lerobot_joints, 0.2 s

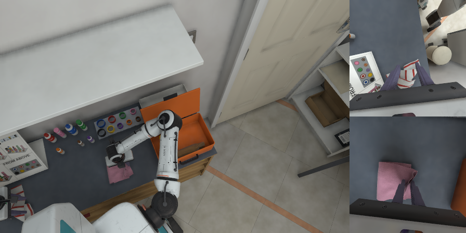R joints 97 46 -123 119 80 -63 96, 371 -206 19, 0 0 -100, -39 -92 0, 19. L joints 111 46 -121 94 104 -73 -71, 493 271 132, 0 0 -100, -92 40 0, 53. Torso joints 357. Base. Camera -13 -242 1281, 31 -26 -91, -65 -76 -1
{"right_j1.pos": 96.8, "right_j2.pos": 46.5, "right_j3.pos": -123.2, "right_j4.pos": 118.5, "right_j5.pos": 80.2, "right_j6.pos": -63.1, "right_j7.pos": 96.3, "right_grip.pos": 15, "left_j1.pos": 110.7, "left_j2.pos": 45.8, "left_j3.pos": -121.3, "left_j4.pos": 94.3, "left_j5.pos": 103.7, "left_j6.pos": -73.4, "left_j7.pos": -70.8, "left_grip.pos": 41, "t1.pos": 356.9, "forward.pos": 0.0, "left.pos": 0.0, "turn_left.pos": 0.0}

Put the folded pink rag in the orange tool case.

{"right_j1.pos": 96.8, "right_j2.pos": 46.9, "right_j3.pos": -123.3, "right_j4.pos": 118.8, "right_j5.pos": 80.1, "right_j6.pos": -63.1, "right_j7.pos": 96.1, "right_grip.pos": 13, "left_j1.pos": 110.7, "left_j2.pos": 45.8, "left_j3.pos": -121.3, "left_j4.pos": 94.3, "left_j5.pos": 103.7, "left_j6.pos": -73.4, "left_j7.pos": -70.8, "left_grip.pos": 41, "t1.pos": 356.9, "forward.pos": 0.0, "left.pos": 0.0, "turn_left.pos": 0.0}
